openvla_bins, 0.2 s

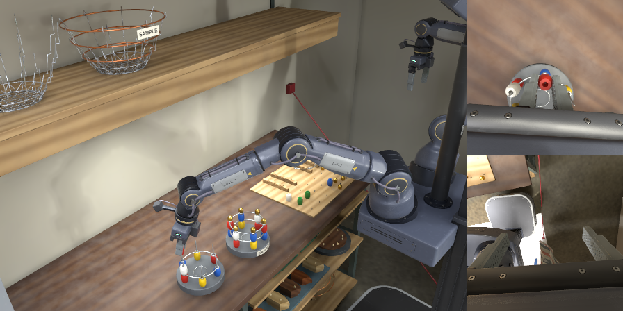R 748 -294 1731, 5 87 48, 73 -36 58, 110. L -164 287 1315, -19 83 52, 23 -48 85, 20. Base. Camera 993, -4 -87 -48

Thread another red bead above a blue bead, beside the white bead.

128 128 128 128 128 128 255 128 139 134 128 128 128 24 128 128 128
